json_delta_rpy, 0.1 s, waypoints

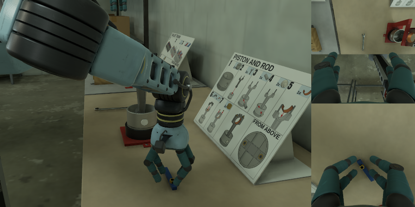R 426 -254 43, 0 0 -100, -87 50 0, 28, tips 19 -22 131, 19 23 131, -19 22 131, -19 -22 131. L 377 346 422, 0 0 -100, 0 -100 0, 112, tips 19 66 131, 19 -66 131, -19 -66 131, -19 66 131. Base. Camera 271 -795 416, 21 92 -33, 98 -22 0

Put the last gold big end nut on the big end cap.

{"right": {"position": {"x": 0.0, "y": 0.0, "z": -4.0}, "grip": 0.21, "thumb": {"thumb_x": 0.0, "thumb_y": 3.0, "thumb_z": -1.0}, "index": {"index_x": 0.0, "index_y": -5.0, "index_z": -1.0}, "middle": {"middle_x": 0.0, "middle_y": -6.0, "middle_z": -2.0}, "ring": {"ring_x": 0.0, "ring_y": 5.0, "ring_z": -1.0}}, "left": {"position": {"x": -0.2, "y": 0.5, "z": -0.1}, "rotation": {"roll": 0.0, "pitch": -0.1, "yaw": 0.0}}, "base": {"forward": 0.0, "left": -0.5, "turn_left": 0.0}}
